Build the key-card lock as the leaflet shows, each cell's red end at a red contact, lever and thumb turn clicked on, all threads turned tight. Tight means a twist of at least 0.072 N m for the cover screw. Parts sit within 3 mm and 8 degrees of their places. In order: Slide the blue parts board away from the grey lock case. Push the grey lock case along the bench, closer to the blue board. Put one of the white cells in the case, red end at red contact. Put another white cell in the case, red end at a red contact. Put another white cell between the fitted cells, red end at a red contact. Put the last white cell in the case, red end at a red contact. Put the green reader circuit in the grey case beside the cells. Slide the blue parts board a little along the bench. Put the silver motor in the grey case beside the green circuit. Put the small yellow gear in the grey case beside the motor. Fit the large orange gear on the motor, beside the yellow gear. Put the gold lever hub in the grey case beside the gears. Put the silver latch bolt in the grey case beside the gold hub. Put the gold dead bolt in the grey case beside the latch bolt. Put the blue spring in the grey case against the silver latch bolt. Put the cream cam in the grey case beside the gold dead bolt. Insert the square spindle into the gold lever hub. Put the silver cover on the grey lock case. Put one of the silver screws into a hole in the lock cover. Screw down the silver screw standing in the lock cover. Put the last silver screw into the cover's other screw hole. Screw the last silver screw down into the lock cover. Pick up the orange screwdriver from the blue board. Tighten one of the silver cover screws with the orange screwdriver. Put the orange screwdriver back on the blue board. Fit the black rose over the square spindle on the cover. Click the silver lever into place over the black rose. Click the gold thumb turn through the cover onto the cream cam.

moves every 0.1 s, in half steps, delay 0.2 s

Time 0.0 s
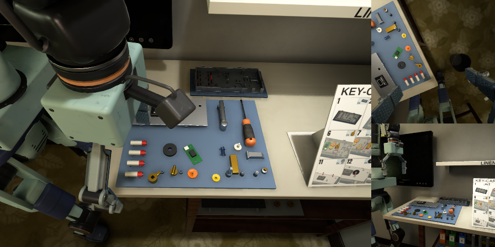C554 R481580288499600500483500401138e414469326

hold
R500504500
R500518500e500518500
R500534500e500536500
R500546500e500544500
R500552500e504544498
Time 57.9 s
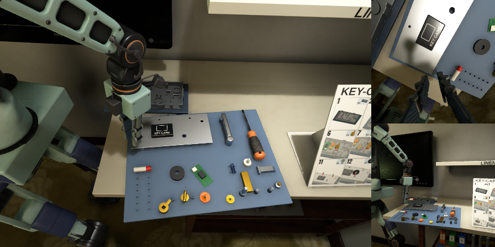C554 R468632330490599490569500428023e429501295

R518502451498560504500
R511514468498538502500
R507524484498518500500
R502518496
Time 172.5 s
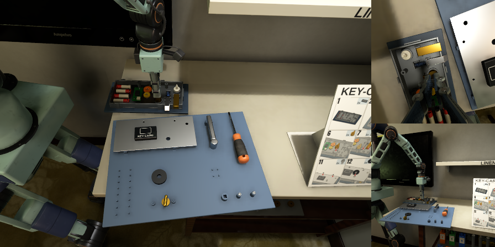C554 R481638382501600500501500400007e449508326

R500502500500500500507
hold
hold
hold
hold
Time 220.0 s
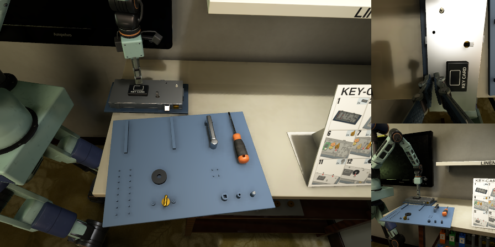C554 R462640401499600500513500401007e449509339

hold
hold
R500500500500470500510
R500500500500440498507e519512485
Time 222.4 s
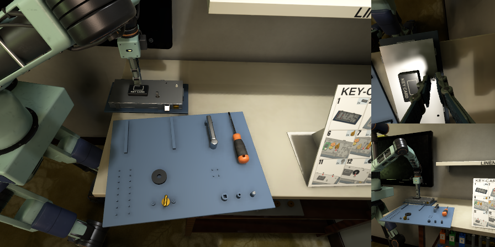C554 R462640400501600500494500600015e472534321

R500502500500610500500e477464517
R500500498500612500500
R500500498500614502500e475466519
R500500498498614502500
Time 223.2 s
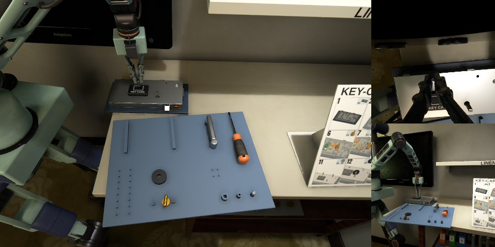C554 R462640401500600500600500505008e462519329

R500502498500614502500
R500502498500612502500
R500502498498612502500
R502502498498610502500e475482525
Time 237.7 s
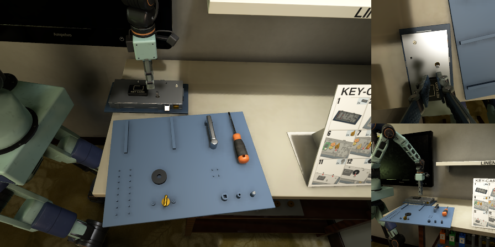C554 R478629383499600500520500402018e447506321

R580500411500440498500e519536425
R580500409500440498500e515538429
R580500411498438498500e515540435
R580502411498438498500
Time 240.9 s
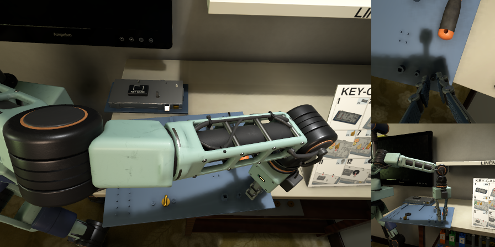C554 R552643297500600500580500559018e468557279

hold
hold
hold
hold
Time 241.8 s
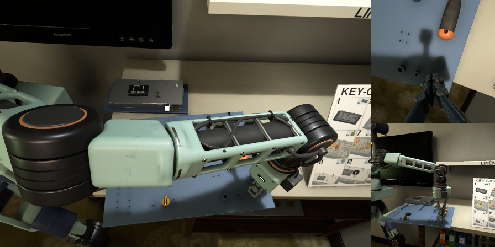C554 R552643297500600500580500559007e468557279

hold
R500500500
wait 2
R500482500
R500462500
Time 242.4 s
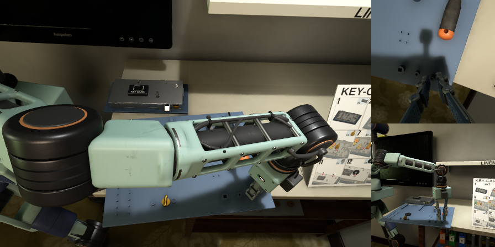C554 R552643297500600500580500559018e468557279

R500452500
R500458500
R500474500
R500492500
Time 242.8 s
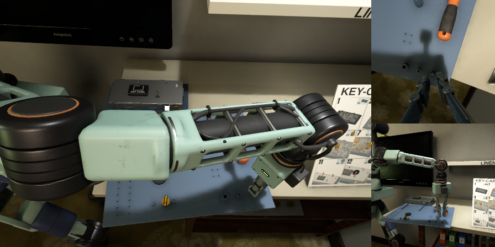C554 R552635297500600499581500559018e467553279

hold
hold
R500514500e504514496
R500530498
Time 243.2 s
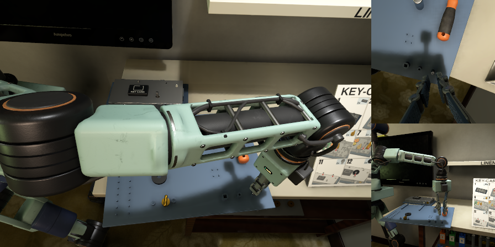C554 R552633297500600500581500559018e467552280

R500540498
R500540498500502500500
R500530500
R500518500
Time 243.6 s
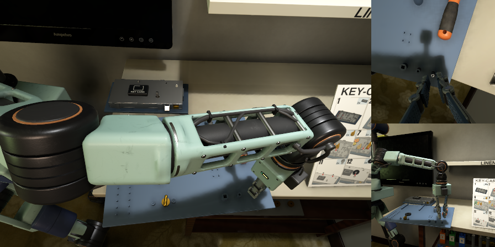C554 R552639297500600500581501559018e467555279

hold
hold
R500500500500500500482
hold
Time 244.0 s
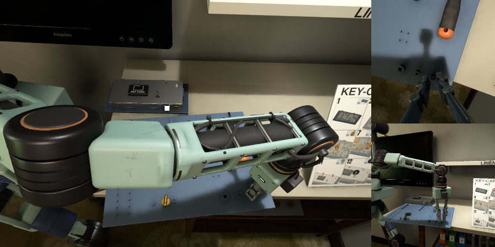C554 R552643297500600500581501559018e468557279

hold
hold
hold
hold
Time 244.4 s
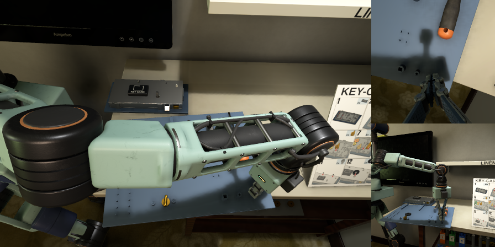C554 R552643297500600500581501559000e468557279

hold
hold
R500500500500500500512
hold
hold
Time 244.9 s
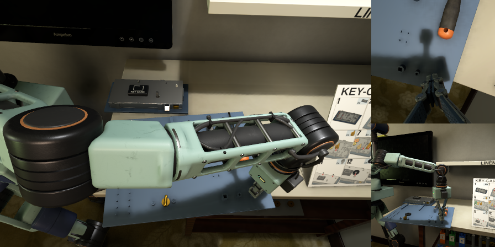C554 R552643297500600500581501559000e468557279

hold
hold
R500500500
hold
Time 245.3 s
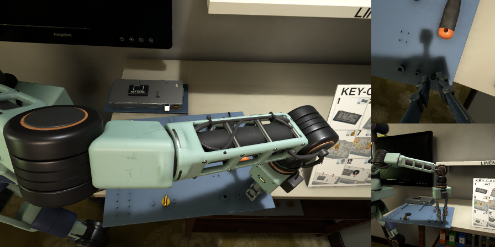C554 R552643297500600500581501559018e468557279

hold
R500482500
R500462500
R500454500
R500458500
R500474500
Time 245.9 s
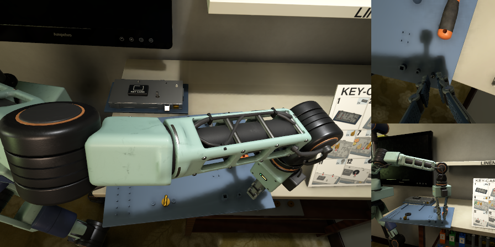C554 R552639297500600500581500559018e467555279

R500490500
hold
hold
R500514500
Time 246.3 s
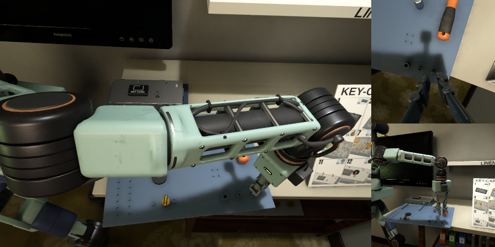C554 R552633297500600500581500559018e467552280

R500530500e504520494
R500540500
R500542500
R500532500
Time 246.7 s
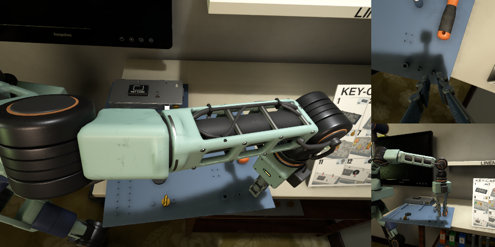C554 R552636297500600500581501559018e467554279

R500518502
hold
hold
R500500500500500500482
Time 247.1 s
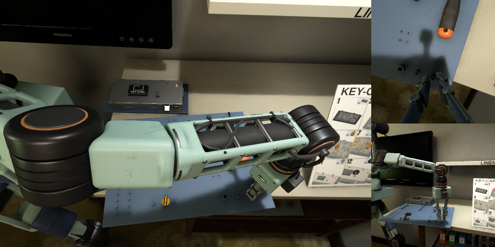C554 R552643297500600500581501559018e468557279

hold
hold
hold
hold
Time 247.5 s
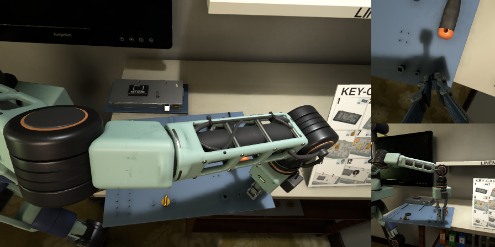C554 R552643297500600500581501559005e468557279

hold
hold
hold
R500500500500500500512
hold
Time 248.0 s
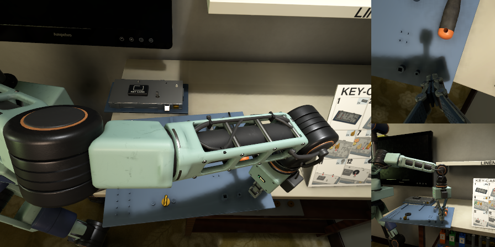C554 R552643297500600500581501559000e468557279

hold
hold
hold
R500500500
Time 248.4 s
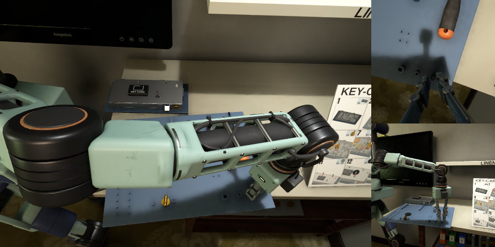C554 R552643297500600500581501559018e468557279

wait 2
R500482500
R500464500
R500452500
R500456500
R500472500
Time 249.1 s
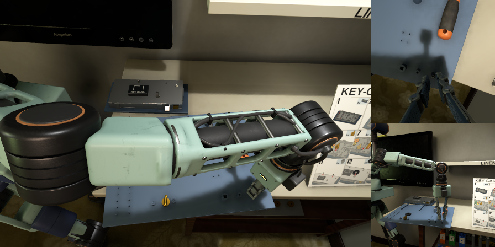C554 R552639297500600500581501559018e467555279

hold
hold
hold
hold
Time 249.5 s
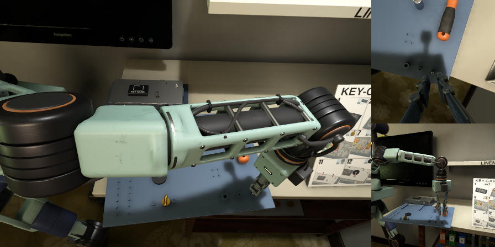C554 R552633297500600500581501559018e467552280

R500514500
R500530500
R500540500e502524492
R498542500
R500530498
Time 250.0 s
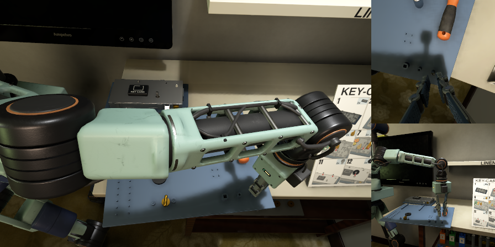C554 R552636297500600500581501559018e467553279

R500518500
hold
hold
hold
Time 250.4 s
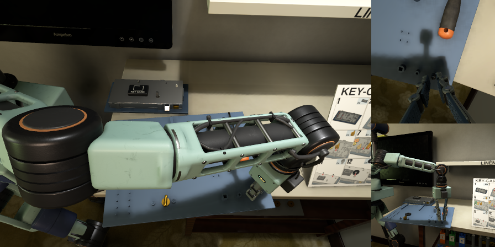C554 R552643297499600500581501559018e468557278

R500500500500500500482
hold
hold
hold
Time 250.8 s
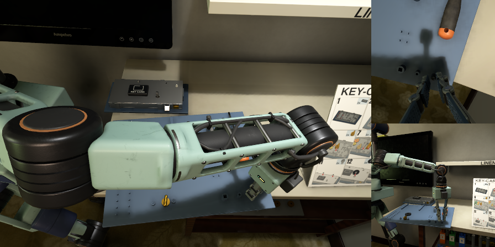C554 R552643297500600500581501559017e468557278

hold
hold
hold
hold
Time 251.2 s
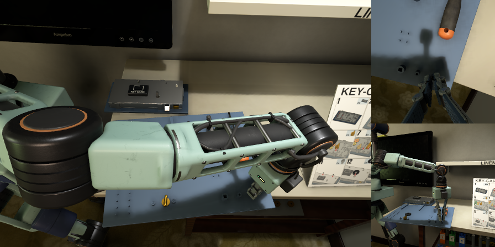C554 R552643297500600500581501559007e468557278

R500476500
R498452502
R487454513500498500500
R477470533500496500500
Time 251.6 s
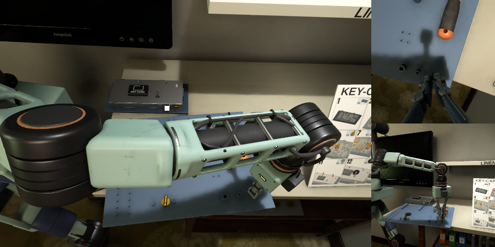C554 R552640297500600500581501559007e468556279

R460484558500492500500
R443492582502490500500e478468489
R432496595502488500500e480468493
R428496597500488502500e486468503
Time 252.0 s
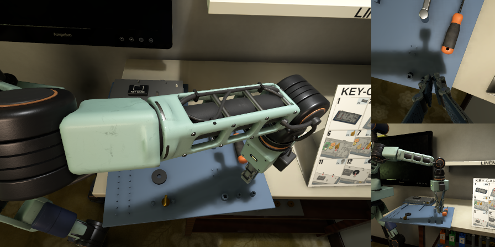C554 R545634306500600499578500562007e464548278

R428496599500488502500e492468512
R430496599502488502500e495472516
R430496599502488502500e499474520
R428496599502488500500e503476526
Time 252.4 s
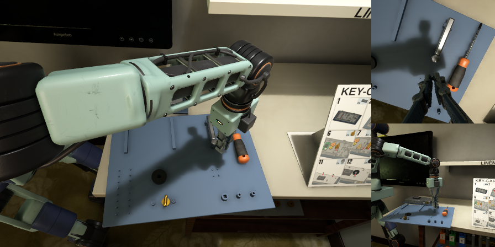C554 R529633328501600499572500569007e461541278

R428496599502488500500e507478532
R430496599502488502500e510482538
R430496599500488502500e514484545
R430498599500488500500e516488549
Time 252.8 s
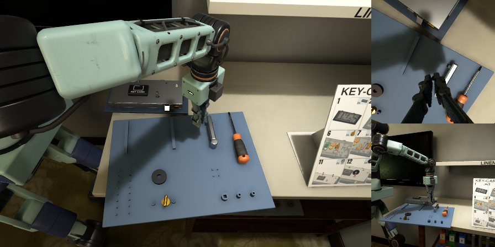C554 R514632350501600500566499575007e461535284

R436496601502488500500
R442496604502488502500
R447496608500488502500
R449498608500488500500e525504577
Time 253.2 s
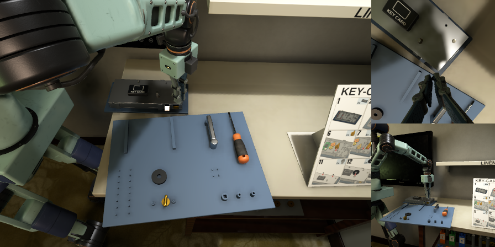C554 R499631373501600500558499581007e464531296

R456498596502490500500e521508567
R465500579502492500500e516508557
R478512549502494500500
R489522524
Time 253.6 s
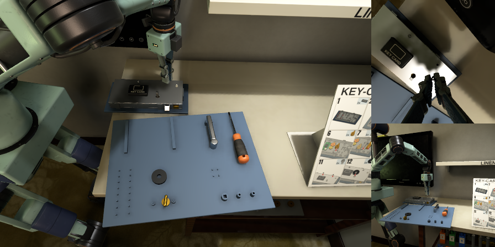C554 R489631395501600499551500586007e470532313

R498516508
hold
hold
R500500498
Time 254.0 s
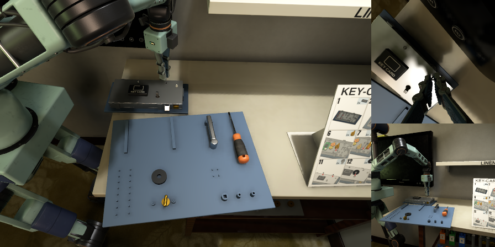C554 R487634400501600500550499587007e472534319

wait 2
R504508498
R508514496500500502500
R506512496
R502506498
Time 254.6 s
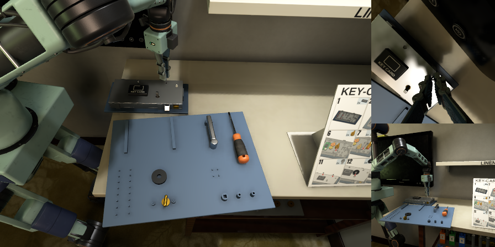C554 R487634400501600500550499587007e472534319

R500506500
R500508500
hold
R500502500
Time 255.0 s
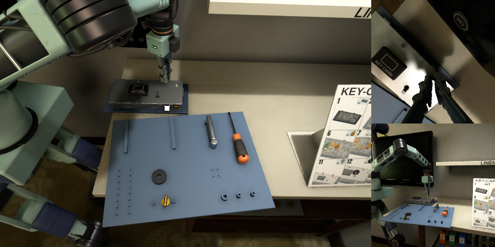C554 R488637399500600500550500587007e473535319

hold
hold
R500506500
R500512500
R500510500
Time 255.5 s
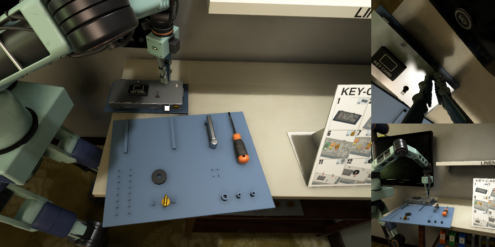C554 R488637399501600500550500587007e473536319

hold
hold
R498504500500526500500
R500506500500556500500e494488510
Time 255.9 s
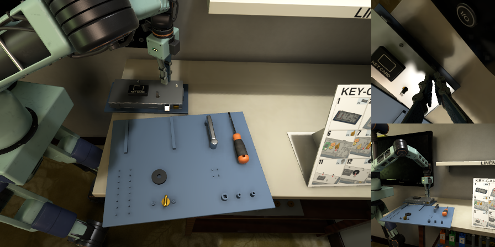C554 R488638399501600500550500587007e473536319

R500506500498582500500
R500506500500598502500e487476519
R500506500500604502500
R500506498500606502500e483476521
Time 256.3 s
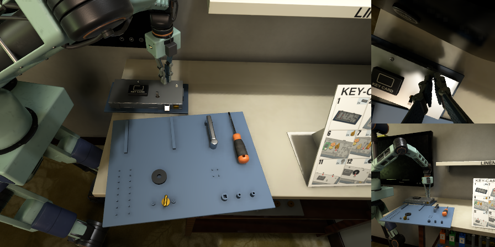C554 R488638399501600500584499555007e471533321

R500506498498608502500
R502506498498610502500e483476525
R502506498498608502500
R502506498500608502500
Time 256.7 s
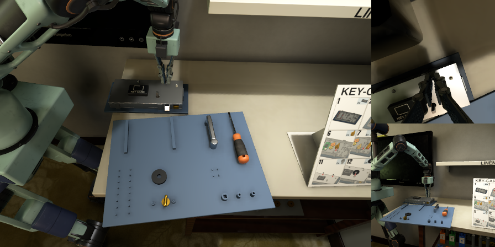C554 R488638399500600499598500478007e467527326

R502506498500608500500e479476523
R502508500498608500500
R502508500498606500500
R502508500500606500500e479480527
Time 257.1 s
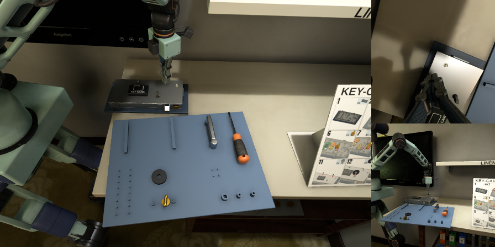C554 R488638399499600500551500414000e463521330

R502508500500590500500e483486519
R504508500500570500500
R504508500500540500500
R504508500500514500500
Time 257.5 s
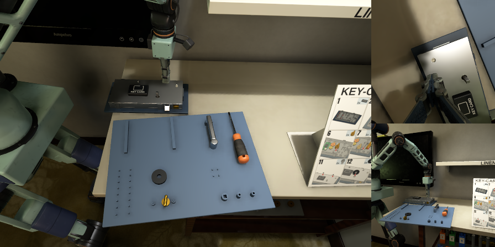C554 R488638399499600500482500402000e458516336

hold
hold
R502508500500472500510
R502508500500440498508
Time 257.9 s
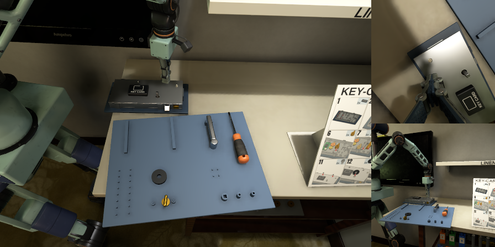C554 R488638399499600500471500404000e457516337

R502508500500414498500
R502508500500396500500e529528473
R500508498500386500500e533532469
R500508498500384500500e529532471
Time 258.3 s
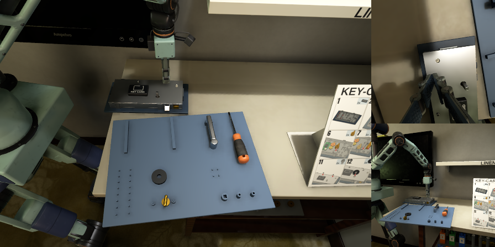C554 R488638399500600500520500402012e459517335

R500508500500386500500e527532473
R500508500500388500500e527532475
R498508498500388500500e525532475
R498508498500386500500e523534475
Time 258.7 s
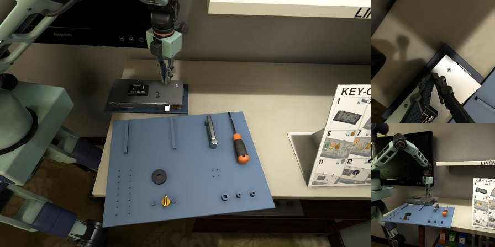C554 R488638399500600499588500452012e465523329

R498508498500386500500e523536477
R498508498500386500500e523536477
R500508498500386500500e521536479
R500508498500384500500e519536481
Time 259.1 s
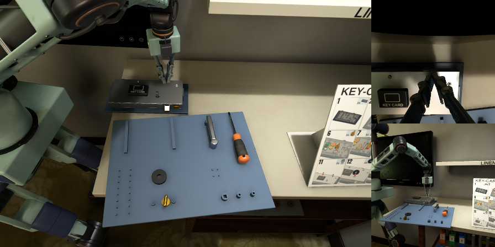C554 R488638399501600499594499534012e469530323

R500508500500386500500e519538481
R500508500500390500500e517536483
R500508500500406500500e515530485
R498508500500432500493e510524488
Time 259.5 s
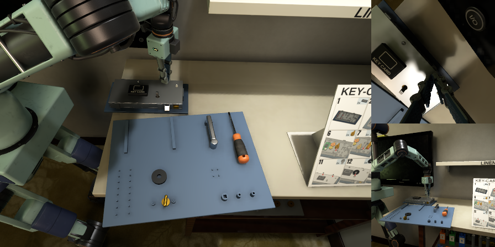C554 R488638399501600500535500594012e473537319

R500508498500486500493e504508496
R500508498500542500493e496492504
R500508500500582502500e492480512
R500510500500604502500e487474517
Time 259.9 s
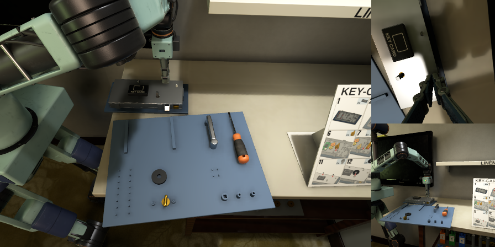C554 R488638399501600500506500600002e475541317

R500510500500614502500e487472519
R500510498498614502500e485472521
R500510498498614502500e485472523
R500510498500614502500e483472521
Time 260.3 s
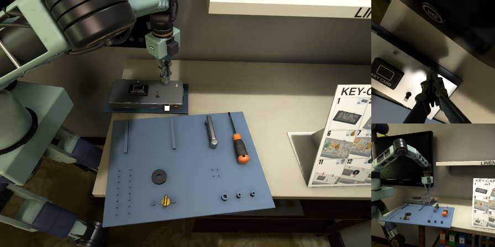C554 R488638399501600500574499567000e472535320

R500510498500614502500e483472523
R500510498498614502500e483474525
R500510498498614502500e481474527
R500510498498614502500e479474527
